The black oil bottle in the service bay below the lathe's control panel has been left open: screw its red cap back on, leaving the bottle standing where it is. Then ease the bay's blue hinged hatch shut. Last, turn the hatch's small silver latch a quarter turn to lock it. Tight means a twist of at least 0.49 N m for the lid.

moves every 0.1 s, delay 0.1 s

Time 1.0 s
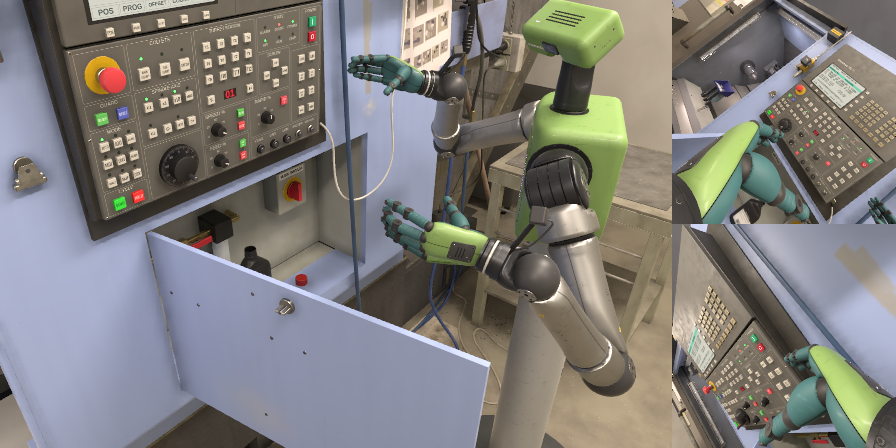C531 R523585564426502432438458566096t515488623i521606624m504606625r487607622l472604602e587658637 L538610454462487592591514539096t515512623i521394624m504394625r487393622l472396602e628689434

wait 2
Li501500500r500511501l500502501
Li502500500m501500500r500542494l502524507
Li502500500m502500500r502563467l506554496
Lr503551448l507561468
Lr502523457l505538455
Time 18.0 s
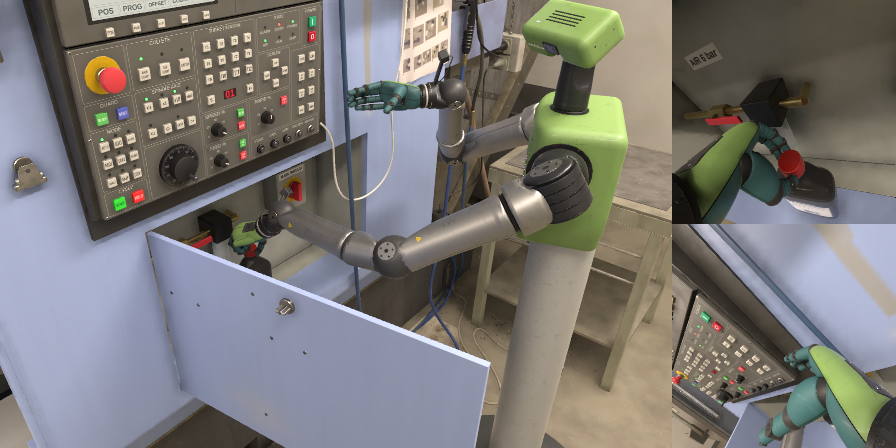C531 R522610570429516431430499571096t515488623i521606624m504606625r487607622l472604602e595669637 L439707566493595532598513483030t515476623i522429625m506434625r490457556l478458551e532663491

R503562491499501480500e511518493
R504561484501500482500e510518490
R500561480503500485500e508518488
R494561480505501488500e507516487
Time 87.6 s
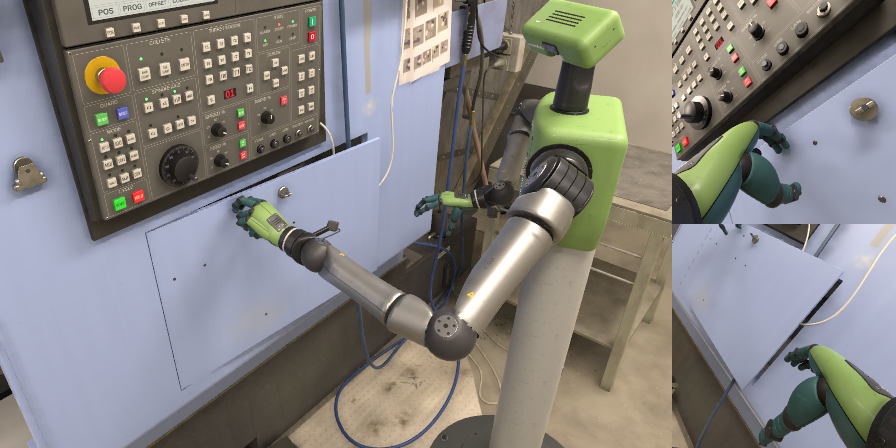C531 R575713611448585510417447516096t515488623i521605624m504607625r487607622l472604602e657649671 L448659524429545554541589480052t515487625i524420625m507419626r490459566l479461560e552667435

hold
hold
Li500495500
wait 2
L498501502
L498501502501500501500
L497501503
L497501503
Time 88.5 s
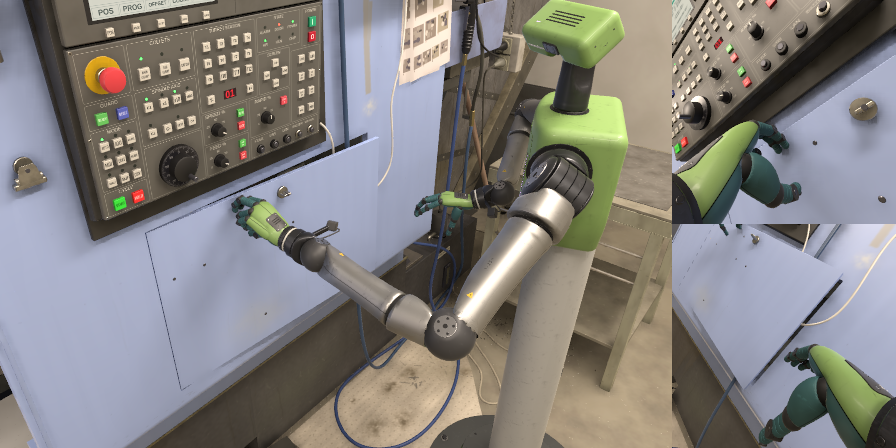C531 R575713611448585510417447516096t515488623i521605624m504607625r487607622l472604602e657649671 L447659525429544554540589481052t515487625i523420625m507419626r490459566l479461560e553669437

L496500503500500501500i501495501
L497500503
L498501502
L498501502
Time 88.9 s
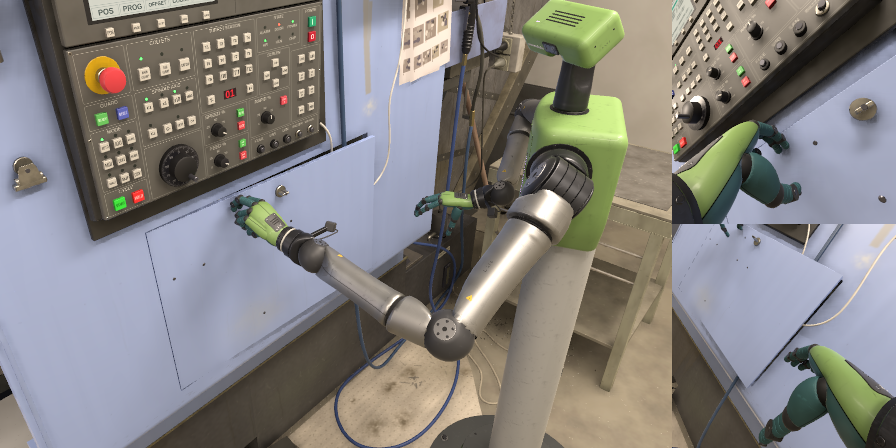C531 R575713611448585510417447516096t515488623i521605624m504607625r487607622l472604602e657649671 L447659526428543555539590481052t515487625i523421625m507419626r490459566l479461560e553671439

hold
hold
Li501493500
hold
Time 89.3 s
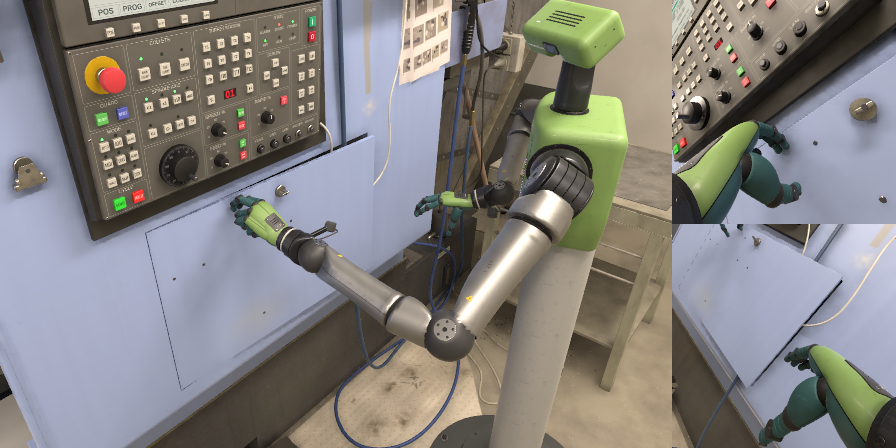C531 R575713611448585510417447516096t515488623i521605624m504607625r487607622l472604602e657649671 L446659526428543555539590481052t515487625i523421625m507419626r490459566l479461560e553671439

hold
hold
hold
Li502492501
hold
hold
Li502492500
hold
Li502491500
Li501491500
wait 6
Li502490500
hold
hold
hold
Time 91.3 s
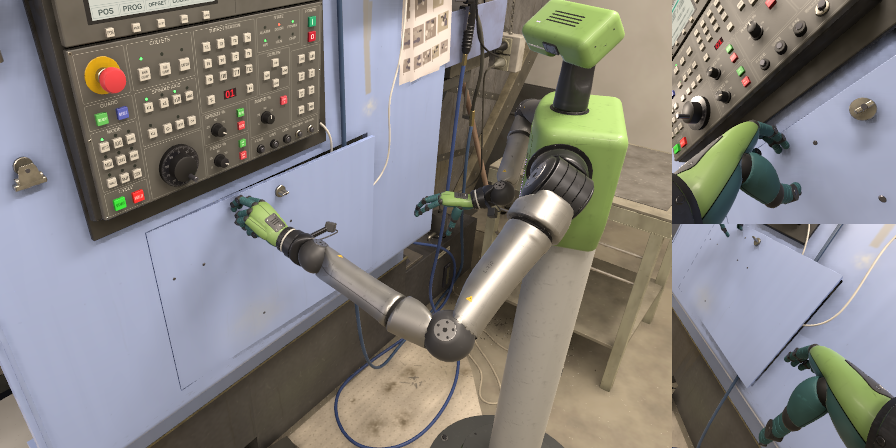C531 R575713611448585510417447516096t515488623i521605624m504607625r487607622l472604602e657649671 L446659526428543555539590481052t515487625i523419624m507419626r490459566l479461560e553671439

Li501490499
hold
hold
Li502491500
hold
Li502491501
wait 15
L505500496
L512499490499500501500
L517498488495502506500i500499501
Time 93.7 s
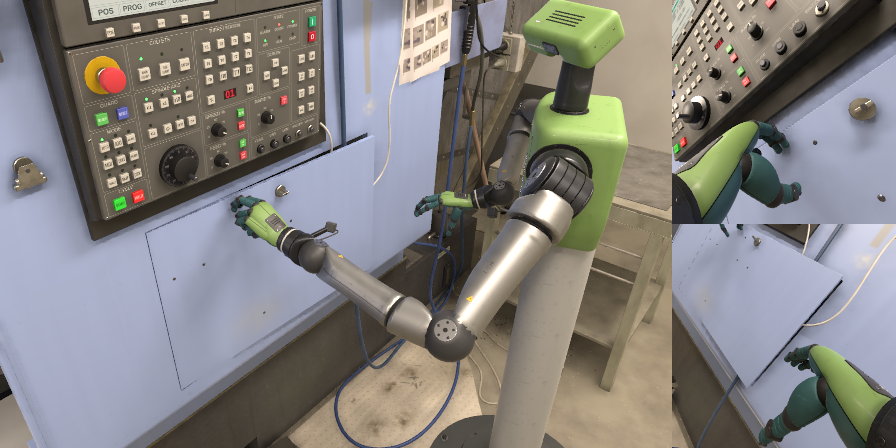C531 R575713611448585510417447516096t515488623i521605624m504607625r487607622l472604602e657649671 L448659524428543555539590481056t515487625i525412626m507419626r490459566l479461560e555671436

L519498492491505512500i499507500
L517500497486507517500i498508500
L513502501483507521500i499506499
L511502505482507523500
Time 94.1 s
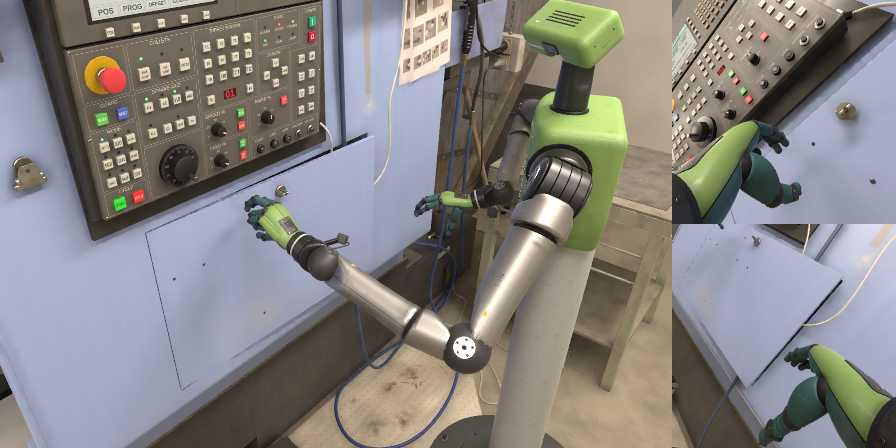C531 R575713611448585510417447516096t515488623i521605624m504607625r487607622l472604602e657649671 L455658522424537554519591464053t515487625i524418626m507419626r490459566l479461560e566688449

L511500507482508525500
L511500507482509525500
L511500507481509525500
L511500507480509525500
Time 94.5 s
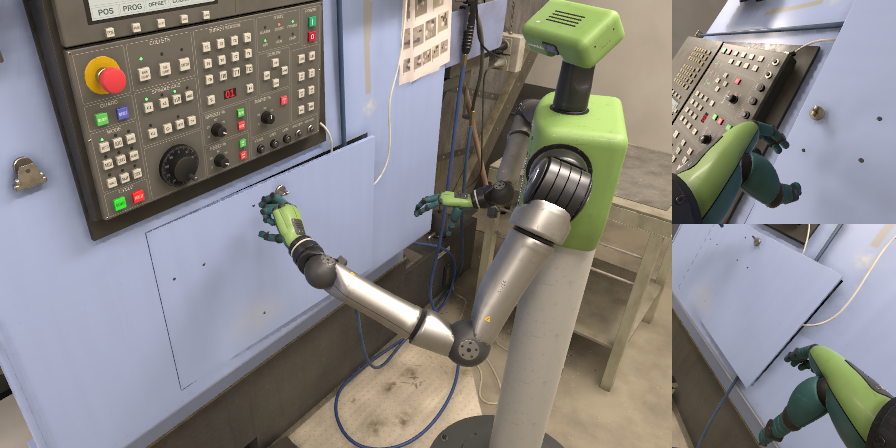C531 R575713611448585510417447516096t515488623i521605624m504607625r487607622l472604602e657649671 L460658524420523555482578440052t515487625i524420625m507419626r490459566l479461560e567692457

L511500507480509525500
L511500507481509525500
L510500507481508524500
L510501507481509524500
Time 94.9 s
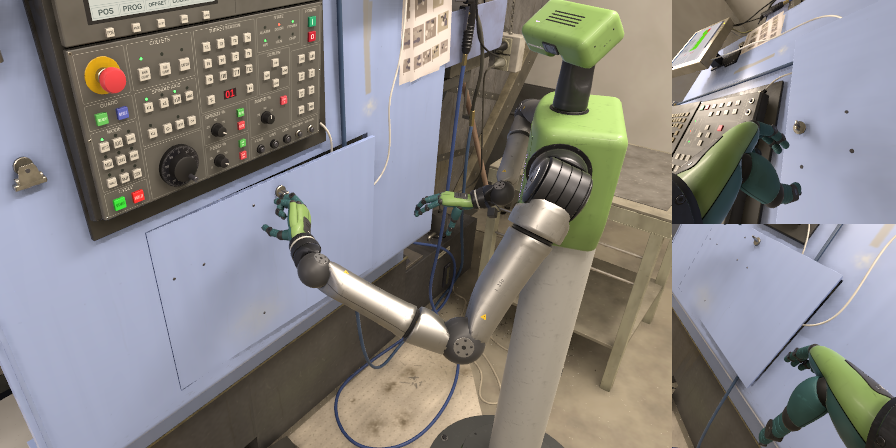C531 R575713611448585510417447516096t515488623i521605624m504607625r487607622l472604602e657649671 L465657528420510560450545426052t515487625i524420625m507419626r490459566l479461560e563689455

L511500507481509524500
L510499507480507524500
L509499508478505524500e490487489
L508499510478503522500e490487489
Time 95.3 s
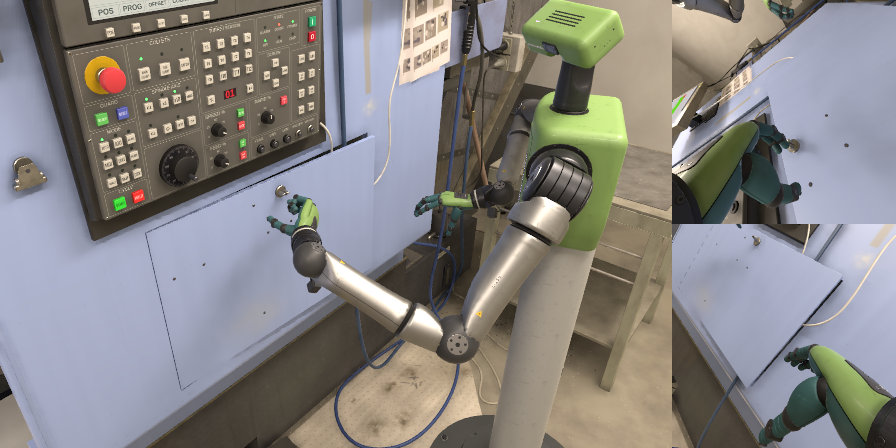C531 R575713611448585510417447516096t515488623i521605624m504607625r487607622l472604602e657649671 L470657531426501567433499426052t515487625i524420625m507419626r490459566l479461560e559684451

L507500511477502521500e490485488
L507499511476501522500e489484487
L507499511477500521500e490484489
L508498512476500522500e489484491
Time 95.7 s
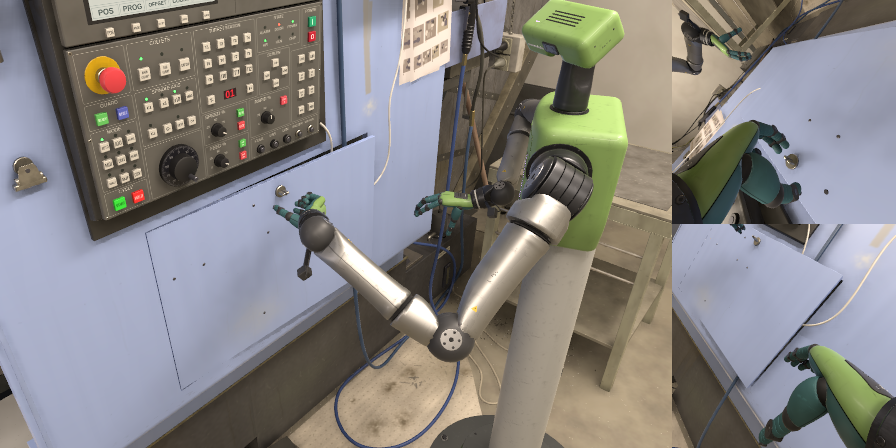C531 R575713611448585510417447516096t515488623i521605624m504607625r487607622l472604602e657649671 L473657536427500568440453436052t515487625i524420625m507419626r490459566l479461560e554678446

L508499512476500522500
L507499511477500521500
L507499511477500522500
L507499511476500522500
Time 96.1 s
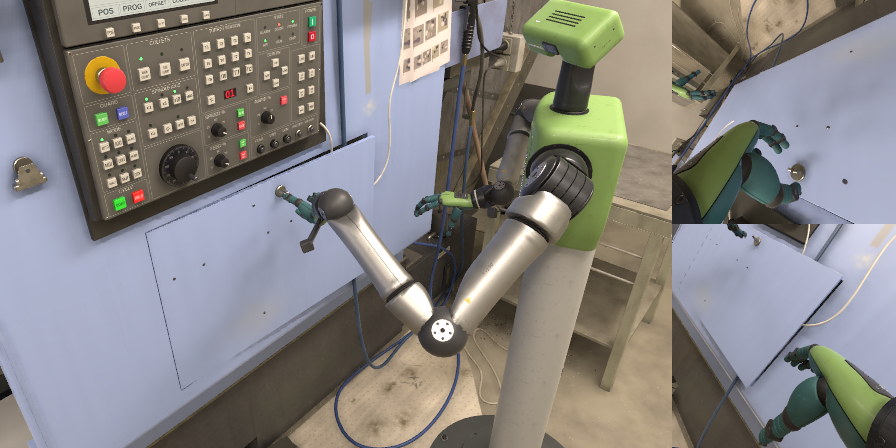C531 R575713611448585510417447516096t515488623i521605624m504607625r487607622l472604602e657649671 L476656541427500568462417459052t515487625i524420625m507419626r490459566l479461560e549671444

L507499511477500521500
L507499511478500520500
L507499511479501520500
L505499509483500515500
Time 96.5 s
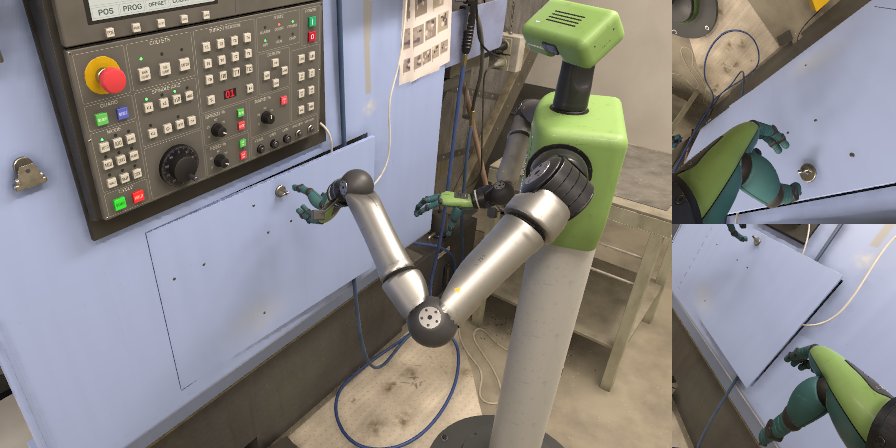C531 R575713611448585510417447516096t515488623i521605624m504607625r487607622l472604602e657649671 L479656546427500568492401491052t515487625i524420625m507419626r490459566l479461560e544668447

L503499506488500511500
L502499504493500506500
hold
L500500500500500500500
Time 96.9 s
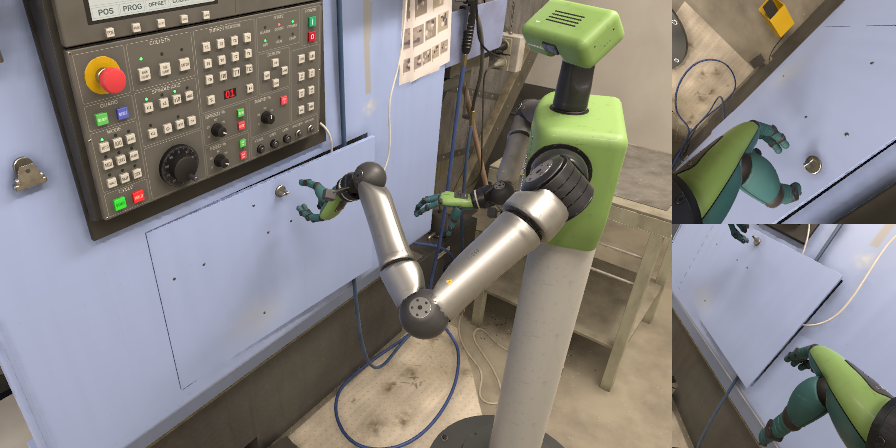C531 R575713611448585510417447516096t515488623i521605624m504607625r487607622l472604602e657649671 L480655548427501568506400507052t515487625i524420625m507419626r490459566l479461560e542667450

hold
hold
hold
Lt500503500i499495501m499506498
Lt499511501i496487502m498522487
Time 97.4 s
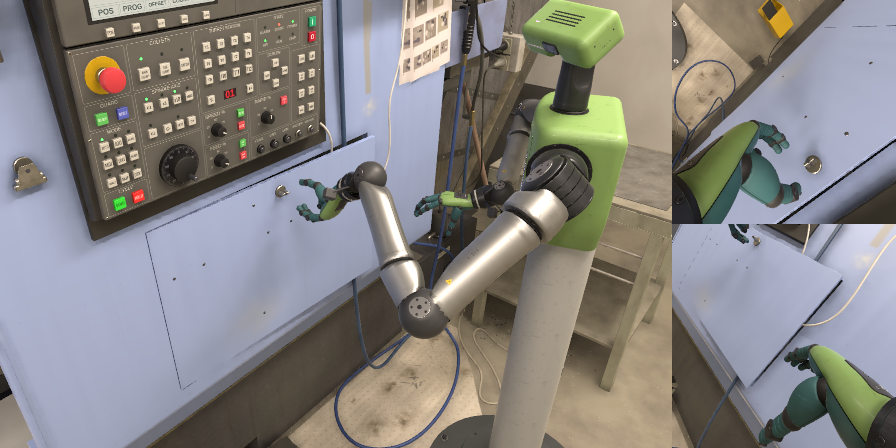C531 R575713611448585510417447516096t515488623i521605624m504607625r487607622l472604602e657649671 L480655548427500568506400507053t515487625i524419625m506421625r490459566l479461560e543667449

Lt500520500i495481500m499533468
Lt500521498i494481497m500527459
Li495488497m501514468
Lt500507498
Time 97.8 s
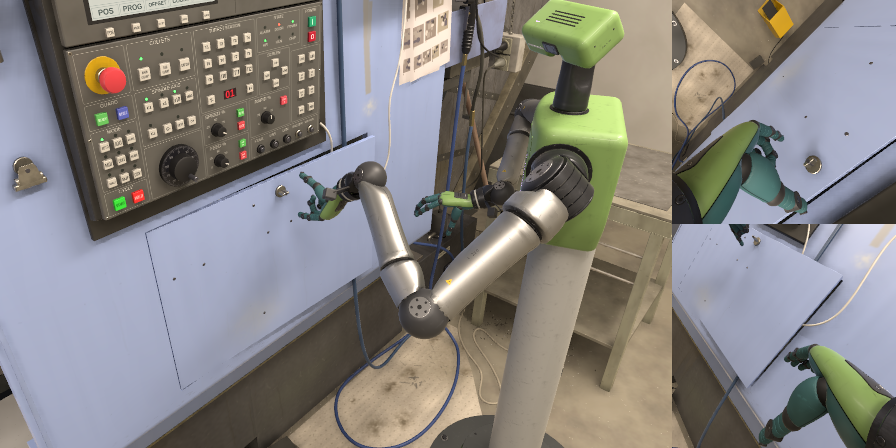C531 R575713611448585510417447516096t515488623i521605624m504607625r487607622l472604602e657649671 L480655548427500568506400506069t515509624i517396624m505455583r490459566l479461560e543667449

Lm501502493
Lm501500495
hold
Lm500500498
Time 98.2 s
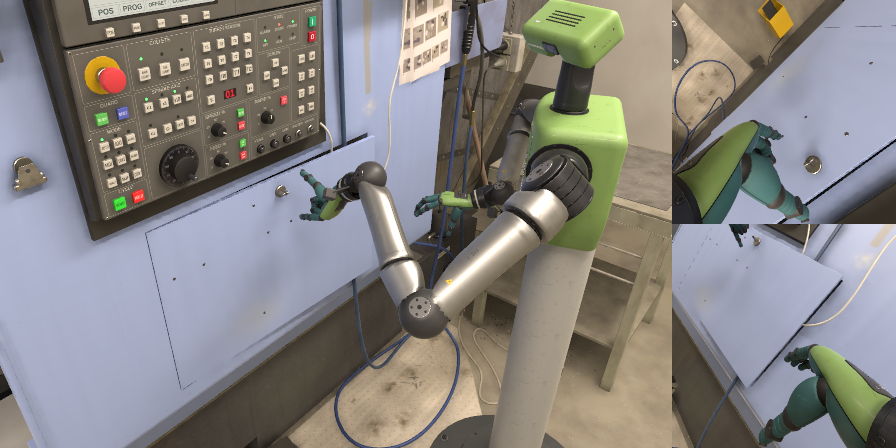C531 R575713611448585510417447516096t515488623i521605624m504607625r487607622l472604602e657649671 L480655548427500568506400507072t515512623i516394624m506456575r490459566l479461560e543667449

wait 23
L498500500t500495501i500501500
L496500500t500490501i499505501
L495500500501500500500t500491501
L495500500501500499500t500493500i500508501
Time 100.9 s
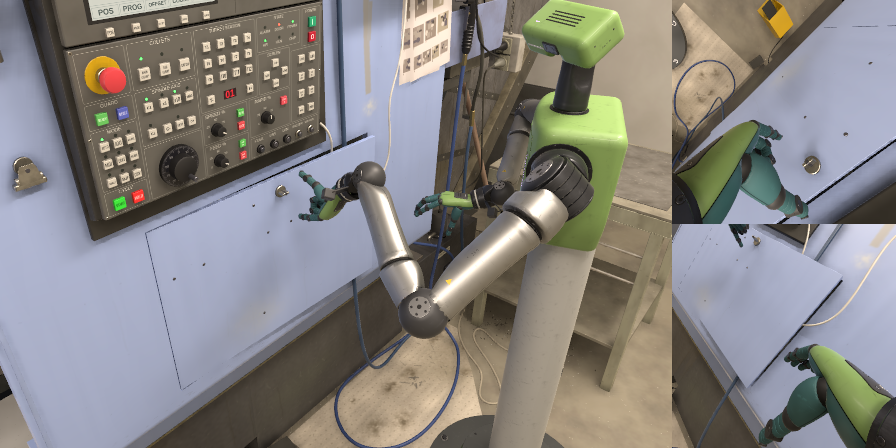C531 R575713611448585510417447516096t515488623i521605624m504607625r487607622l472604602e657649671 L479655548427500568506400507066t515507624i515396624m506456574r490459566l479461560e542667450

L495500500t500494500i500508501
L495499500t500494500i500507500
L495499500501500500500t500493500i500506500
L495500500t500493500i500505500
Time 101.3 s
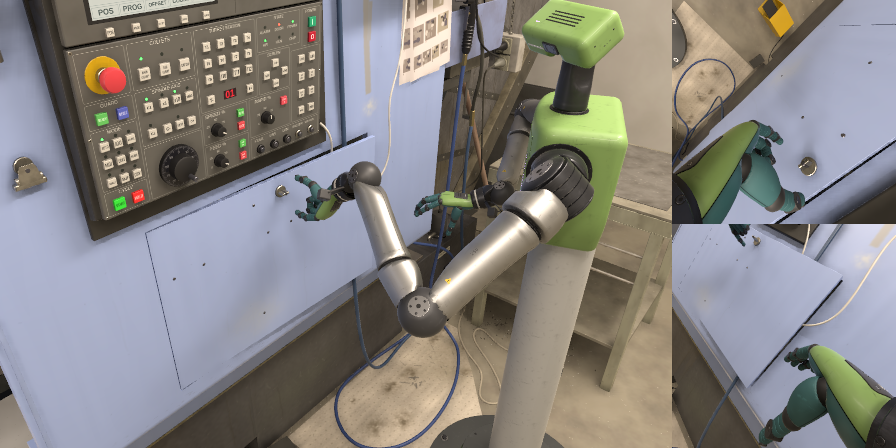C531 R575713611448585510417447516096t515488623i521605624m504607625r487607622l472604602e657649671 L477655548427500568505400505051t515497624i515407625m506456574r490459566l479461560e542667450

L495500500t500494500i500506500
L495500500t500494500i500506500
L495500500500500499500t500495500i500506500
L495500500501500499500t500495500i500506500
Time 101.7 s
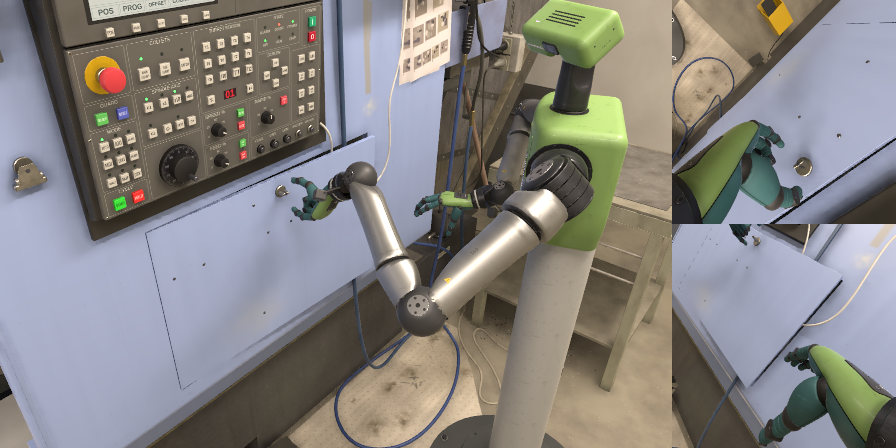C531 R575713611448585510417447516096t515488623i521605624m504607625r487607622l472604602e657649671 L475655548427500568505400505039t515490624i515414625m506456574r490459566l479461560e542666451

L495500501i500505500
L495500502t500497500i500505500
L495500502t500497500i500505500
L495500502t500497500i500505500
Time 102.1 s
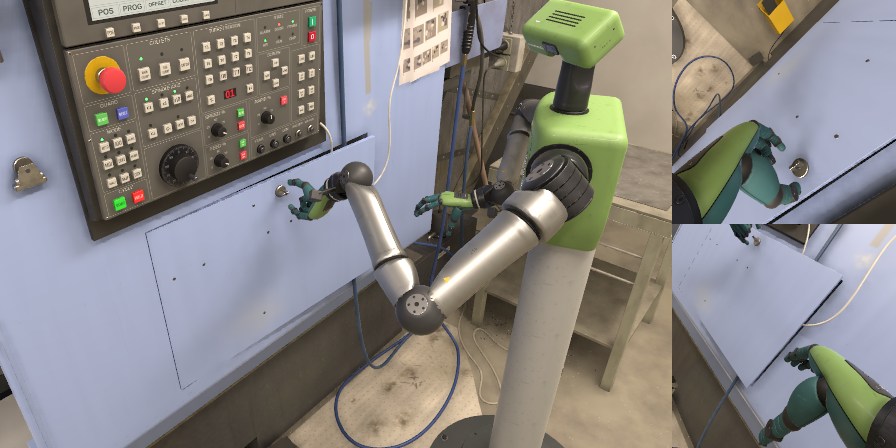C531 R575713611448585510417447516096t515488623i521605624m504607625r487607622l472604602e657649671 L473655549427500568504400504032t515485624i515421625m506456574r490459566l479461560e541666452

L496499503t500497500i500505500
L496499504t500496500i500505500
L496500504i500505500
L496501503t500496500i500504500
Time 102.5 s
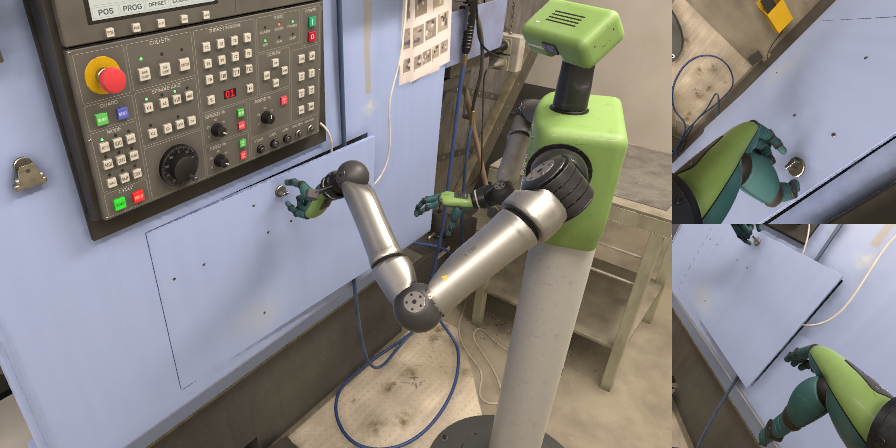C531 R575713611448585510417447516096t515488623i521605624m504607625r487607622l472604602e657649671 L471655550427500568504400504024t515481624i515427625m506457574r490459566l479461560e540666453

L497500503t500496500i500505500
L497500503t500496500i500504500
L498500502t500496500i500505500
L499500501t500496500i500505500
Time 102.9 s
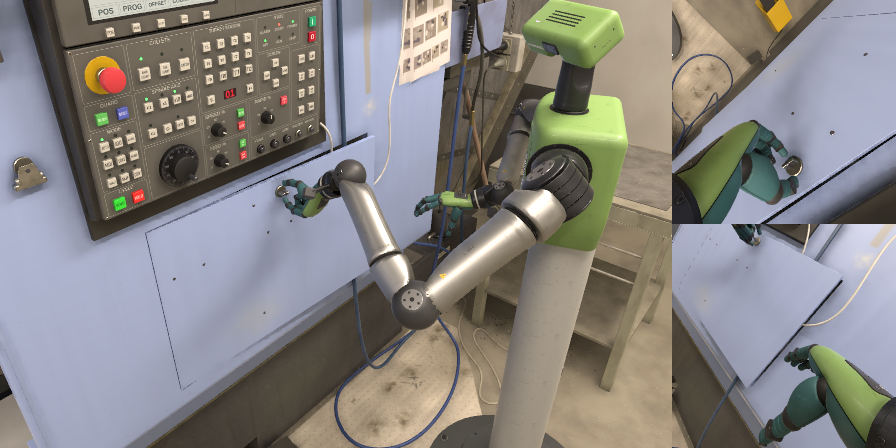C531 R575713611448585510417447516096t515488623i521605624m504607625r487607622l472604602e657649671 L469655552427500568504400504018t515477624i515432625m506457574r490459566l479461560e539666455

Lt500496500i500505500
Lt500496500i500505500
Lt500496500i500505500
Lt500496500i501505500
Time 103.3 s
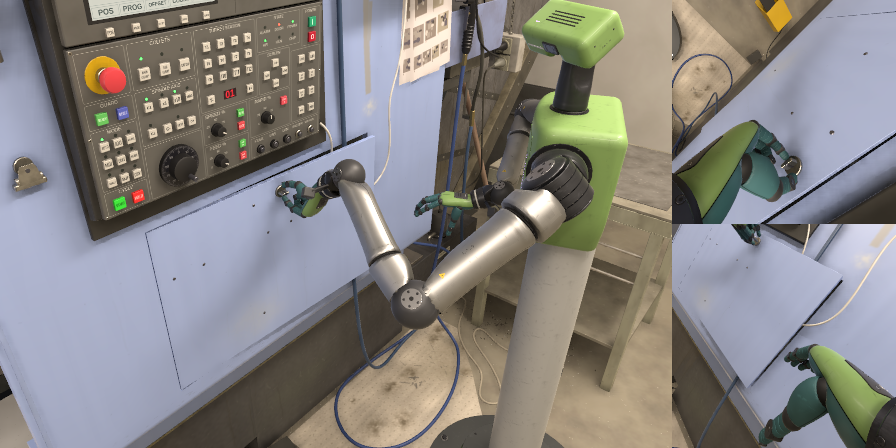C531 R575713611448585510417447516096t515488623i521605624m504607625r487607622l472604602e657649671 L469655552427500568504400504010t515472624i515438626m506457574r490459566l479461560e539666455

Lt500496500i501505500
Lt500496500i500501500
Lt500496500
Lt500496500
